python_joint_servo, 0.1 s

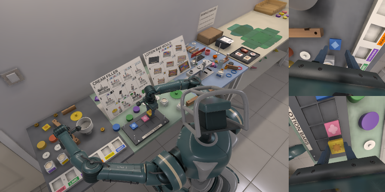R joints 89 18 -84 90 -91 96 -18, 463 -28 61, 0 0 -100, 100 0 0, 43. L joints 108 54 -120 53 -72 84 -93, 535 512 61, 0 0 -100, -100 -2 0, 55. Torso joints 248. Base. Camera -143 440 1056, 56 -39 -73, -61 -79 -5
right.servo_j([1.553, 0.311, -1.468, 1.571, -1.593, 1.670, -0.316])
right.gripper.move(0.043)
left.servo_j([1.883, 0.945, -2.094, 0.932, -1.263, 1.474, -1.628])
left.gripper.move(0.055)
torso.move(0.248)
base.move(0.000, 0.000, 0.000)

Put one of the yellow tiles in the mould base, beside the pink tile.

right.servo_j([1.539, 0.313, -1.478, 1.574, -1.608, 1.655, -0.318])
right.gripper.move(0.034)
left.servo_j([1.885, 0.946, -2.094, 0.935, -1.264, 1.474, -1.628])
